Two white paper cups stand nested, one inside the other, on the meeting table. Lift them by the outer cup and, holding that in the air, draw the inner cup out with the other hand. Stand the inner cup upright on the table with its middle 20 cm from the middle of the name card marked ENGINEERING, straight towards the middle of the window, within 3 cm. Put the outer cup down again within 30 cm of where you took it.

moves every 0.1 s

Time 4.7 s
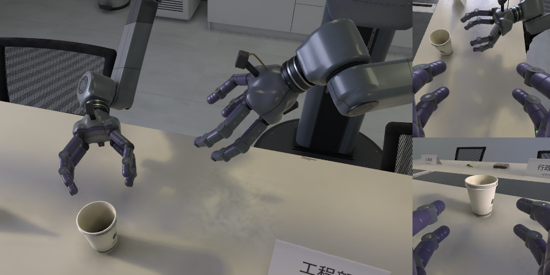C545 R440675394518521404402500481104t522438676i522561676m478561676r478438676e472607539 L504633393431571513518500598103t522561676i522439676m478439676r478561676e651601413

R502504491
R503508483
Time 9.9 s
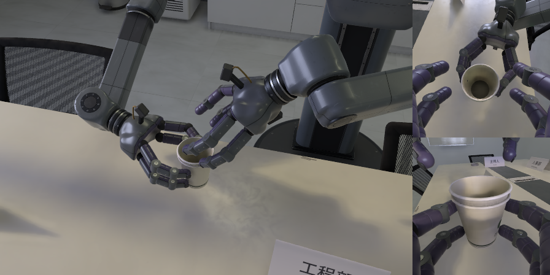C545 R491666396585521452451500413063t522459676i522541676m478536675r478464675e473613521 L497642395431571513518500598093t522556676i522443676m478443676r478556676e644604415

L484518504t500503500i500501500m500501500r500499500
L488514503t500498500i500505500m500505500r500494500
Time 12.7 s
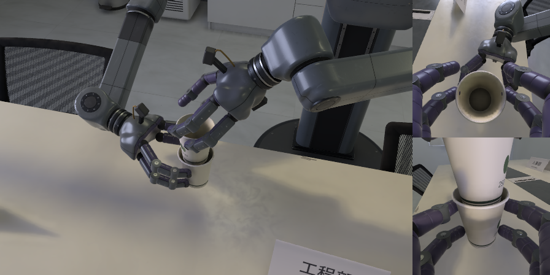C545 R491666396585521452451500413061t522460676i522540676m478535675r478464675e473613521 L490631396431571513518500598063t522541676i522459675m478457676r478543677e637598417

L500476500r500496499
L500485500
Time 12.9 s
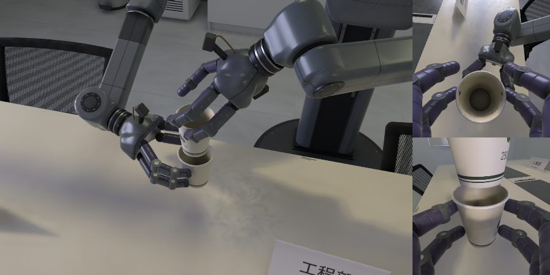C545 R491666396585521452451500413060t522460676i522539676m478535675r478465675e473613521 L490625396431571513518500598063t522541676i522459675m478458676r478542677e637596417

L500493501m500504499r500496499
hold
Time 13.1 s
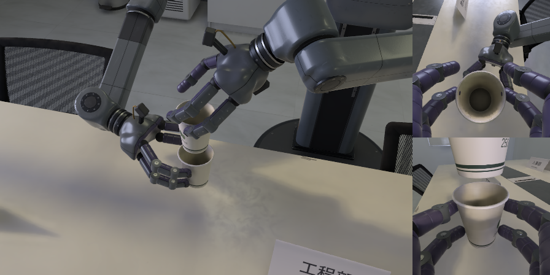C545 R492666396585521452451500413060t522460676i522539676m478535675r478465675e473613521 L490624396431571513518500598063t522541676i522459675m478458676r478542676e636595417

hold
Lm500504499
L501500499r500496499
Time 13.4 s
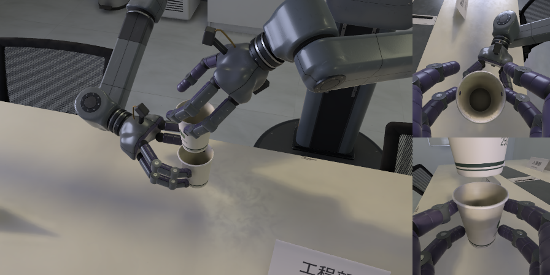C545 R492666396585521452451500413060t522460676i522539676m478535675r478465675e473613521 L490624396431571513518500598063t522541676i522459675m478458676r478542676e636595417

L503500494500499500500m500504500
L505500488500497500500
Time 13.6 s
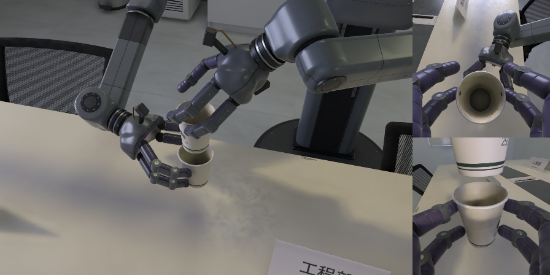C545 R491666396585521452451500413060t522460676i522539676m478535675r478465675e473613521 L491624395431571512517500598063t522541676i522459675m478458676r478542676e637595417

L508502479500494500500
L512504470500490500500
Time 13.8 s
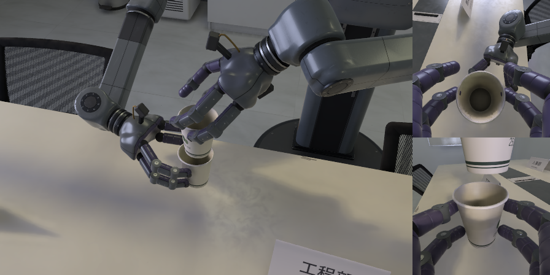C545 R491666396585521452451500413059t522460676i522539676m478535675r478465675e473613521 L492624391430571509513500599063t522541676i522459675m478458676r478541676e638595416

L515507462500487500500
L516511459500486500500e515496495
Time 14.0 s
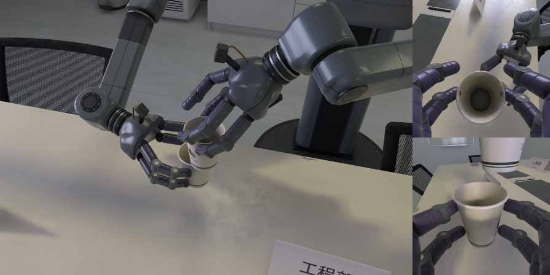C545 R491666396585521452451500413059t522460676i522539676m478535675r478465675e473613521 L495626382430571503503500600063t522541676i522459675m478459676r478541676e641594415

L516516458500484500500m500504500
L515520460500483500500
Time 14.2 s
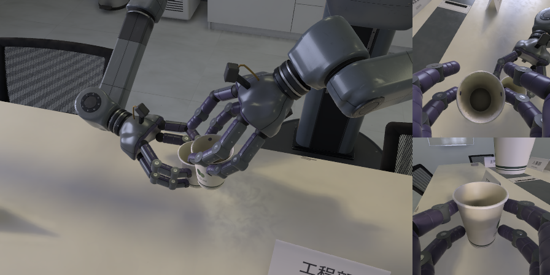C545 R492666396585521452451500413059t522460676i522539676m478535675r478465675e473614521 L499629373430571494491499600063t522541676i522459675m478459676r478541676e644594414

L514526465499483500500m500504499
L512531469499482500500
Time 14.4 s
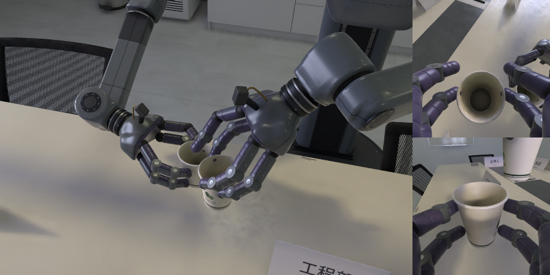C545 R491666396585521452451500413059t522460676i522539676m478535675r478465675e473613521 L502635364431571485479500598063t522541676i522459675m478459676r478541676e646594414

L510537475500482500500
L507541481500483500500r500496500
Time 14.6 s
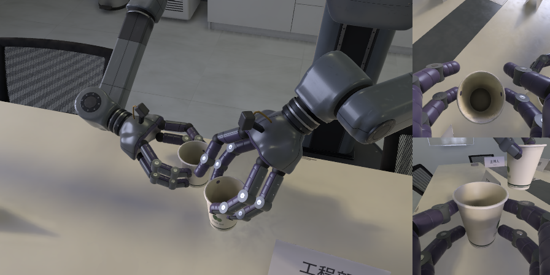C545 R492666396585521452451500413059t522461676i522539676m478535675r478465675e473613521 L505643358434571476465499594063t522541676i522459675m478459676r478541676e647595413

L505543487499484500500
L503542491499485500500
